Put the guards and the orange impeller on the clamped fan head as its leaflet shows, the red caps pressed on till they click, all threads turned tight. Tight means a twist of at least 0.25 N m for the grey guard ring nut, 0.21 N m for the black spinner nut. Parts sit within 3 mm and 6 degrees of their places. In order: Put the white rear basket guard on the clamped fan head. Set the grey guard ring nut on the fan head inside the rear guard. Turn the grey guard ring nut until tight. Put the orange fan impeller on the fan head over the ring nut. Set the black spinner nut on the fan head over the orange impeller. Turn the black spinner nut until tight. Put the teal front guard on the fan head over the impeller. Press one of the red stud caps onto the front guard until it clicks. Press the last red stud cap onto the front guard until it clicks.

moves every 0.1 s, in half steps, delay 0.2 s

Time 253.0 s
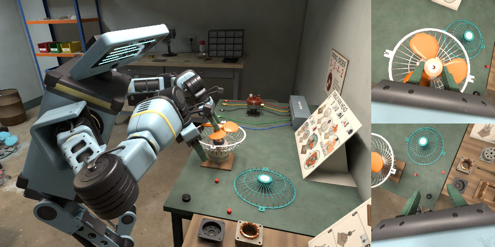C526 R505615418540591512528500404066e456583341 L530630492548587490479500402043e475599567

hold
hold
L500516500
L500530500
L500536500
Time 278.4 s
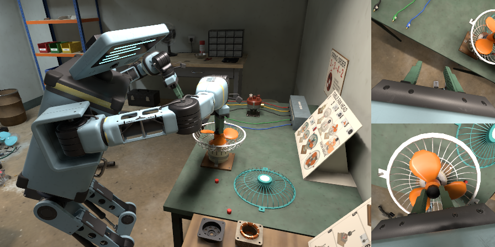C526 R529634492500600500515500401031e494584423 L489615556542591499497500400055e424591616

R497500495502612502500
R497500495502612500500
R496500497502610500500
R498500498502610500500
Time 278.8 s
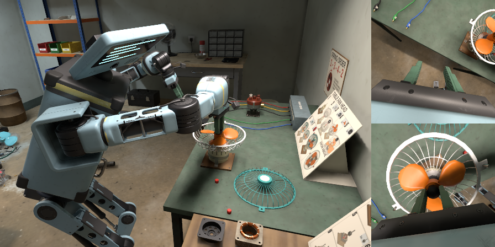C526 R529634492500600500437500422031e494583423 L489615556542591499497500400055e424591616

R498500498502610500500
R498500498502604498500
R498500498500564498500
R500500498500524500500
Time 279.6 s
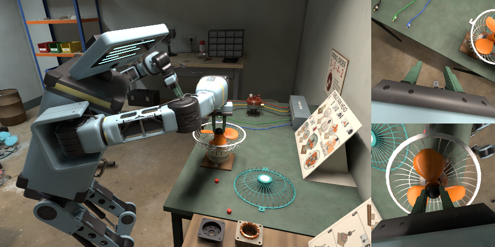C526 R528634492500600500401500511031e494582423 L489615555542591499497500400055e424591616

hold
hold
R500500500498494500500
R500500500498456500500
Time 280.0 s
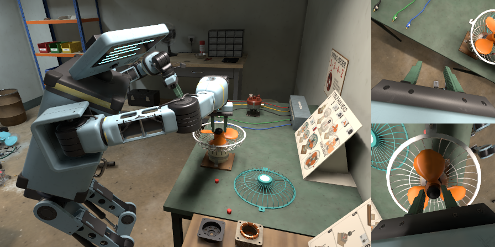C526 R529634492500600500401500511041e494582422 L489615555542591499497500400055e424591616

R500500502500414500500
R498500500500394500500
R498500500498392500500
R500500500498390500500
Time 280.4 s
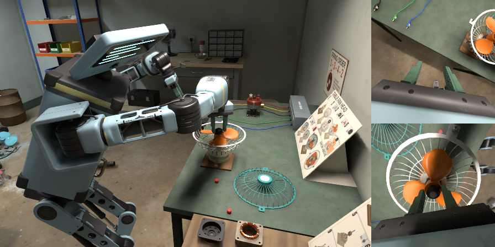C526 R529634492500600500405500469041e494583422 L489615555542591499497500400055e424591616

R500502502498390500500
R500500500498390500500
R500500500498390502500
R500500500498392502500
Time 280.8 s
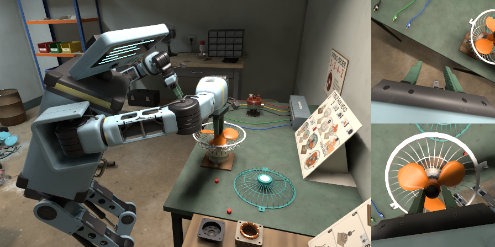C526 R528634492500600500459500409041e494584422 L489615555542591499497500400055e424591616

R500500500498390500500
R500500500500390500500
R500500500500390500500
R500500500498392500500
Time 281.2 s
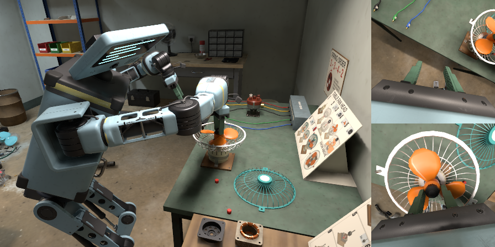C526 R528634492500600500539500408041e494584423 L489615555542591499497500400055e424591616

R500500500498392500500
R500500500498390502500
R500500500498392502500
R500500500498392500500
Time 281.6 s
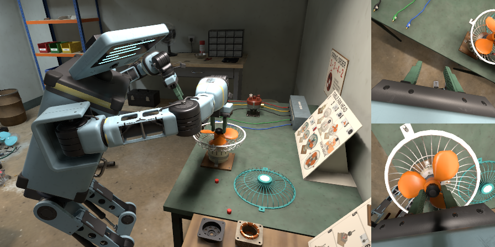C526 R528634492500600500594500466041e494585422 L489615555542591499497500400055e424591616

R500500500500390500500
R500500500500390502500
R500500500498392502500
R500500502498392500500
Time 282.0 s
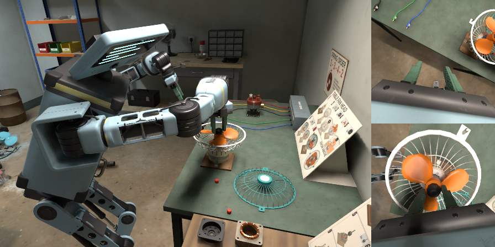C526 R528634492500600500589500545041e494585422 L489615555542591499497500400055e424591616

R500500500498390500500
R500500500498390500500
R500500500498392500500
R500500500498390502500
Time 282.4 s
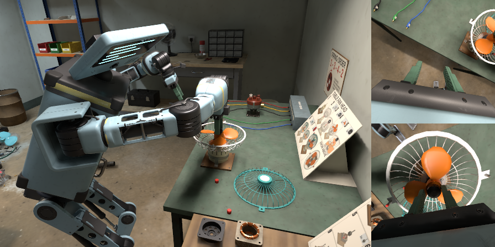C526 R528634492500600500527500596041e494586423 L489615555542591499497500400055e424591616

R500500500498392502500
R500500500498392500500
R500500500498398500500
R500500500500436500500
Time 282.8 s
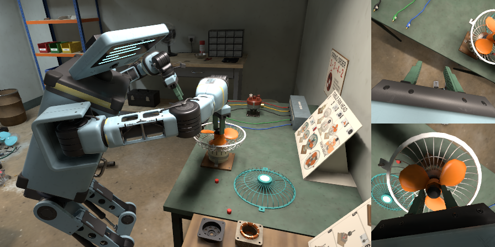C526 R528634492500600500448500586041e494586423 L489615555542591499497500400055e424591616

hold
hold
R500500500500500500479
hold
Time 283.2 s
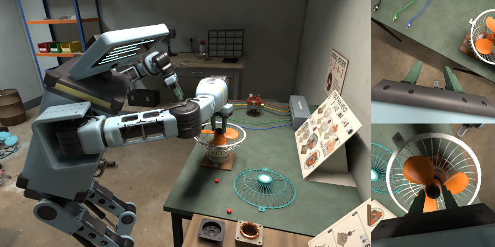C526 R528634492500600500420500559041e494586422 L489615555542591499497500400055e424591616

hold
hold
R502500500500508500500
R502500500500546500500
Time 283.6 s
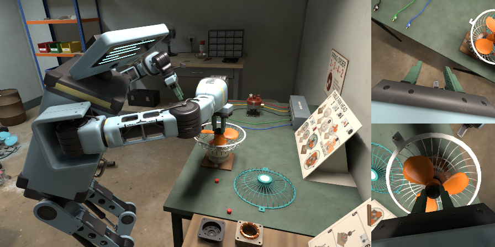C526 R528634492500600500419500559031e494586422 L489615555542591499497500400055e424591616

R502500498500588500500
R502500498502606500500
R502500498502610500500
R502500498502610498500e500492498
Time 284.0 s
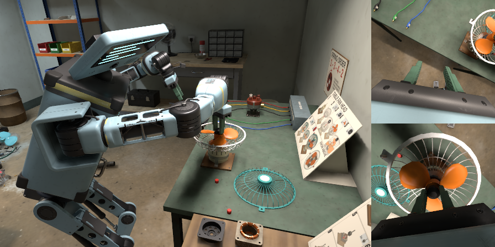C526 R528634492500600500452500588031e494586423 L489615556542591499497500400055e424591616

R503500496502612498500
R503500496502610498500
R503500495502610498500
R503500495502610498500
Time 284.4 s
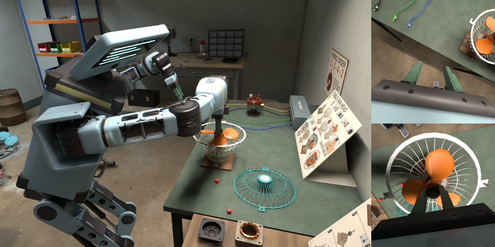C526 R528634492500600500541501591031e494585423 L489615556542591499497500400055e425592616

R503500495502612498500
R501500494500612498500
R502500492500610498500
R502500492500610498500
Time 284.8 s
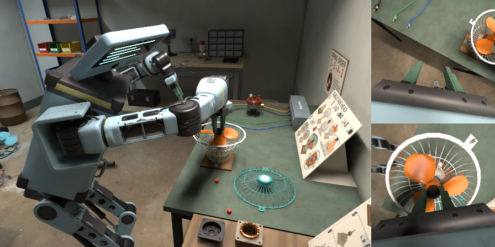C526 R528634493500600500591500541031e494585423 L489615556542591499497500400055e425592616

R500500492500610500500
R500500492500610500500
R498500491500610500500
R498500491500612500500e500492498
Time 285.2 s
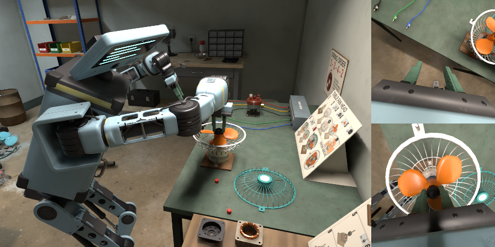C526 R529634493500600501592500462031e494585423 L489615556542591499497500400055e425592616

R497500493500610502500e497490495
R497500493500610502500
R495500493502610502500
R495500495502610500500
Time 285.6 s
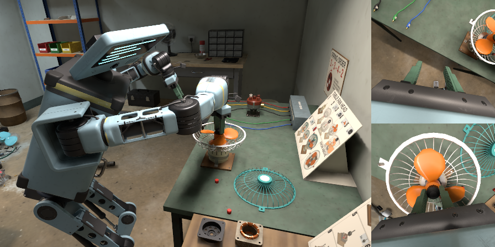C526 R529634492500600500534500406031e494584423 L489615556542591499497500400055e425592616

R495500495502610500500
R497500495502608500500
R496500497502610500500
R496500497502610500500
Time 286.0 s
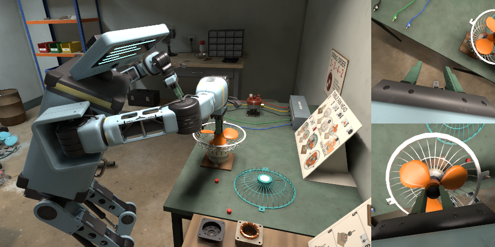C526 R529634492500600500454500411031e494583423 L489615556542591499497500400055e424591616

R496500497502610500500
R498500498502610500500
R498500498502604498500
R498500498502564498500
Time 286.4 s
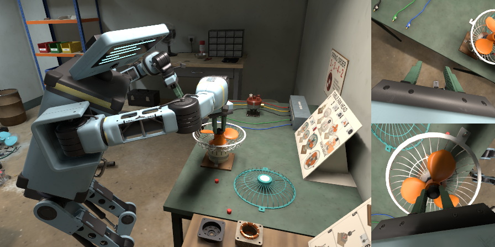C526 R529634492500600500404499473031e494583423 L489615555542591499497500400055e424591616

hold
R500500498500504500500
hold
hold
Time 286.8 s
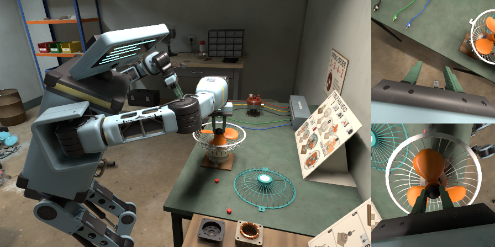C526 R528634492500600500401500511031e494583422 L489615555542591499497500400055e424591616

R500500498498500500510
hold
hold
hold
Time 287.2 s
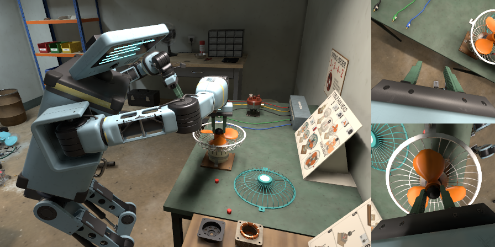C526 R529634491500600500401500512041e494583422 L489615555542591499497500400055e424591616

R500500502500492500500
R500500502500454500500
R500500500500412500500
R500500500498394500500
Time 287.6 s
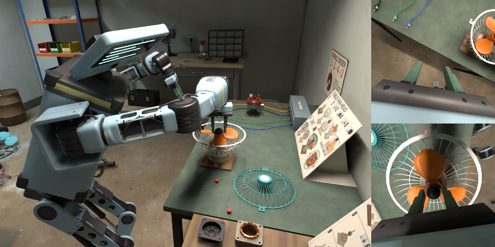C526 R529634492500600500400500505041e494583423 L489615555542591499497500400055e424591616

R500500500498392502500
R500500502498390502500
R500500500500392500500
R498500500500390500500
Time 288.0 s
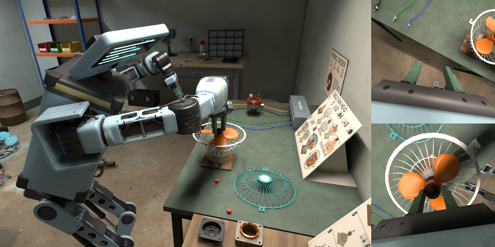C526 R529634492499600500426499433041e494583423 L489615555542591499497500400055e424591616

R500500500498390500500
R500500500498392500500
R500500500498390500500
R500500500498392500500
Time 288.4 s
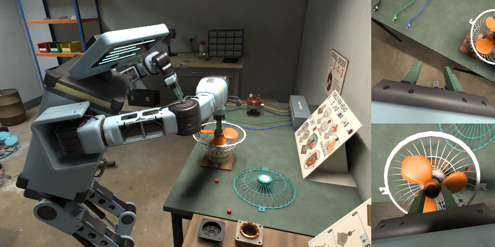C526 R528634492500600500499500400041e494584423 L489615555542591499497500400055e424591616

R500500500498390502500
R500500500498390502500
R500500500500390500500
R500500500500392500500
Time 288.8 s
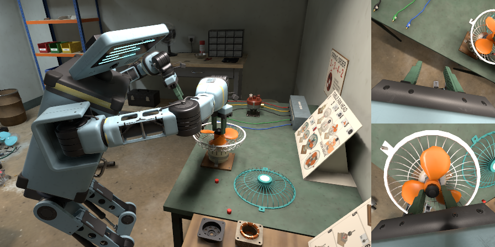C526 R528634492500600499573500431041e494585423 L489615555542591499497500400055e424591616

R500500500498390500500
R500500500498392500500
R500500500498390502500
R500500500498390502500
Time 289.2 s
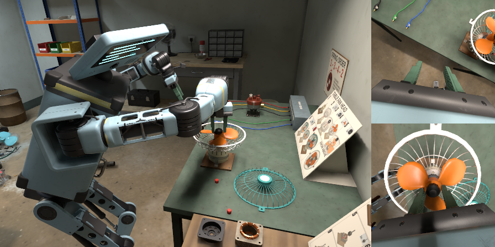C526 R528634492500600500600500507041e494585422 L489615555542591499497500400055e424591616

R500500502498390500500
R500500500498392500500
R500500500498392502500
R500500500498390502500
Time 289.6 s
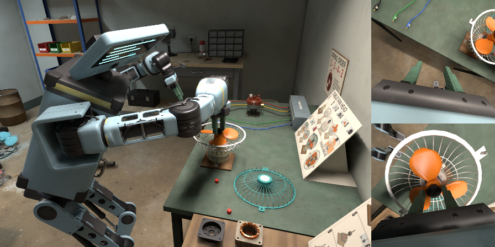C526 R528634492500600500563500578041e494586423 L489615555542591499497500400055e424591616

R500500500500390502500
R500500500500392500500
R500500500498390500500
R500500500498392500500
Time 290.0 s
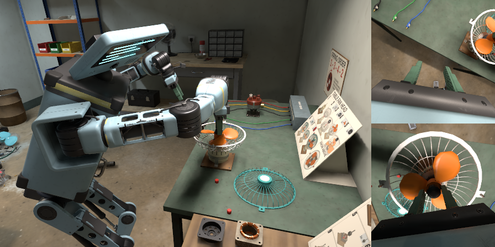C526 R528634492500600500486500599041e494586423 L489615555542591499497500400055e424591616

R500500500498398500500
R500500500498436500500
R500500500500478500500
hold
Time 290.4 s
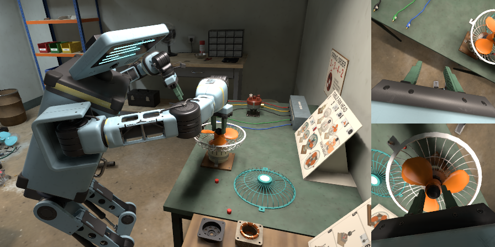C526 R528634492500600500421500562041e494587422 L489615555542591499497500400055e424591616

R500500500500500500479
hold
hold
hold
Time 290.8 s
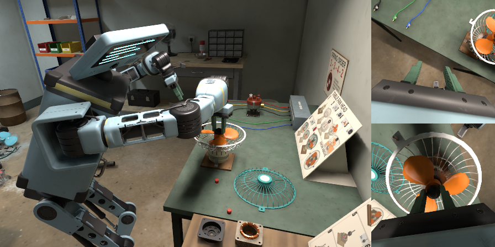C526 R528634492500600500419500559031e494587422 L489615555542591499497500400055e424591616

R500500498500508500500
R502500498500546500500
R502500498500586500500
R502500498502604500500
